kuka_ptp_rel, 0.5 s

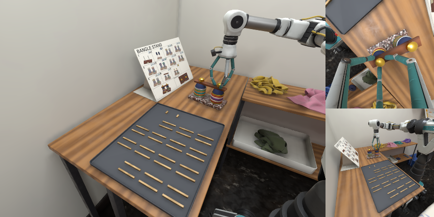R joints 47 87 -34 113 -90 97 -90, 408 -412 120, 0 -1 -100, 42 -91 1, 36, tips 0 -24 199, 21 12 199, -21 12 199. Torso joints 257. Camera 270 389 485, 42 -71 -56, -85 -52 1

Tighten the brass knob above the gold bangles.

PTP_REL {A1 -0.78, A2 -0.15, A3 0.95, A4 -0.24, A5 0.11, A6 0.45, A7 -55.94}
GRIP(27.4)
SET_thumb({thumb_x 0.0, thumb_y 3.8, thumb_z -0.3})
SET_index({index_x -4.2, index_y -2.0, index_z 0.0})
SET_middle({middle_x 4.1, middle_y -2.1, middle_z 0.0})
